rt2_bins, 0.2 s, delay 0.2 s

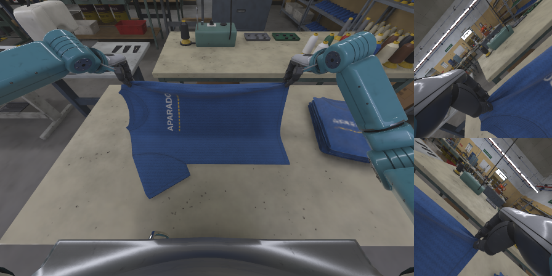R 658 -317 198, 24 0 -97, 97 0 24, 0, tips 15 33 125, 22 48 125, 2 47 125. L 661 307 198, 24 1 -97, -97 0 -24, 2, tips 15 -33 125, 22 -49 125, 5 -50 125. Base. Head 0 54. Camera 157 0 511, 58 0 -81, 0 -100 0

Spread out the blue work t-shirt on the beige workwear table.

0 128 128 131 128 128 128 255 128 128 128 128 128 128 128 128 128 128 128 131 128 128 128 255 128 128 128 128 128 128 128 128 128 128 128 128 128 128
